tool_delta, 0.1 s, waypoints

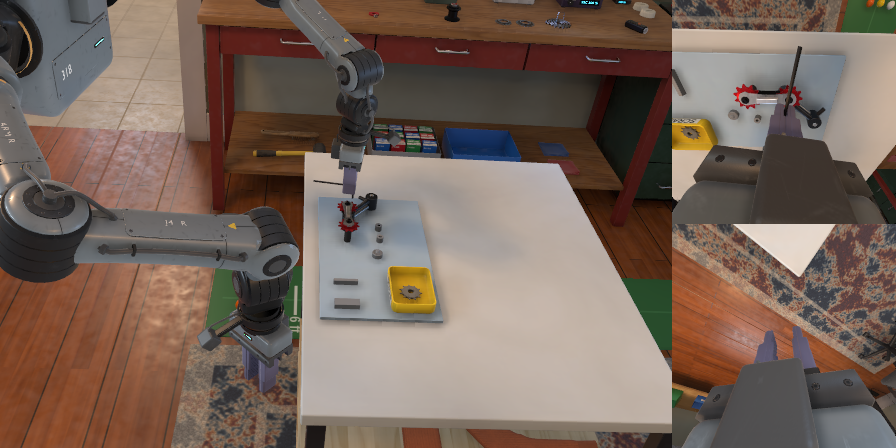R -62 874 770, 0 100 0, 72 0 -69, 25. L 91 870 1339, 0 100 0, 14 0 99, 3. Base. Camera 984, 4 59 81, 100 -7 0

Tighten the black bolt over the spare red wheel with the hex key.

R500500501501501500500 L499496497500500470497 B500500500
